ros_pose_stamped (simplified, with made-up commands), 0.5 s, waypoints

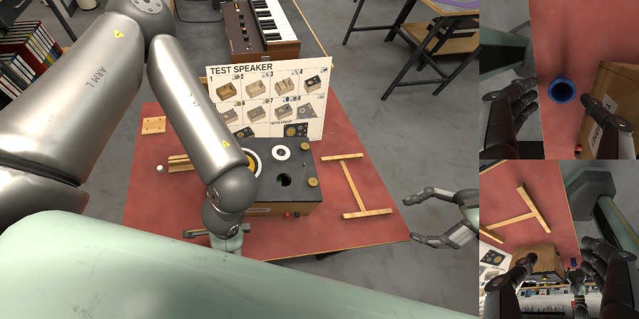R 363 -370 964, -6 57 -82, -99 -11 -1, 70, tips 0 -45 145, 23 44 147, 0 43 147, -23 43 147. L 227 71 877, 0 0 -100, 96 28 0, 69, tips 0 44 145, 23 -42 146, 0 -43 147, -23 -42 146. Base. Camera 121 14 1473, 52 12 -85, 23 -97 0
right_pose: {position: {x: 0.3627, y: -0.3704, z: 0.9635}, orientation: {x: -0.712, y: 0.635, z: 0.222, w: 0.201}}
right_gripper: {position: 0.0702}
right_thumb: {thumb_x: 0.0000, thumb_y: -0.0447, thumb_z: 0.1449}
right_index: {index_x: 0.0230, index_y: 0.0436, index_z: 0.1465}
right_middle: {middle_x: 0.0000, middle_y: 0.0432, middle_z: 0.1468}
right_ring: {ring_x: -0.0230, ring_y: 0.0432, ring_z: 0.1466}
left_pose: {position: {x: 0.2270, y: 0.0713, z: 0.8768}, orientation: {x: -0.600, y: -0.800, z: -0.001, w: 0.002}}
left_gripper: {position: 0.0690}
left_thumb: {thumb_x: 0.0000, thumb_y: 0.0439, thumb_z: 0.1448}
left_index: {index_x: 0.0230, index_y: -0.0419, index_z: 0.1463}
left_middle: {middle_x: 0.0000, middle_y: -0.0428, middle_z: 0.1467}
left_ring: {ring_x: -0.0230, ring_y: -0.0422, ring_z: 0.1463}
base: {forward: 0.0000, left: 0.0000, turn_left: 0.000}

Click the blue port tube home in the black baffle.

right_pose: {position: {x: 0.3627, y: -0.3708, z: 0.9634}, orientation: {x: -0.712, y: 0.635, z: 0.222, w: 0.202}}
right_gripper: {position: 0.0709}
right_thumb: {thumb_x: 0.0000, thumb_y: -0.0446, thumb_z: 0.1454}
right_index: {index_x: 0.0230, index_y: 0.0432, index_z: 0.1465}
right_middle: {middle_x: 0.0000, middle_y: 0.0433, middle_z: 0.1468}
right_ring: {ring_x: -0.0230, ring_y: 0.0437, ring_z: 0.1466}
left_pose: {position: {x: 0.2316, y: 0.0735, z: 0.8704}, orientation: {x: -0.601, y: -0.800, z: -0.002, w: 0.003}}
left_gripper: {position: 0.0688}
left_thumb: {thumb_x: 0.0000, thumb_y: 0.0432, thumb_z: 0.1450}
left_index: {index_x: 0.0230, index_y: -0.0416, index_z: 0.1465}
left_middle: {middle_x: 0.0000, middle_y: -0.0430, middle_z: 0.1467}
left_ring: {ring_x: -0.0230, ring_y: -0.0419, ring_z: 0.1463}
base: {forward: 0.0000, left: -0.0001, turn_left: 0.000}
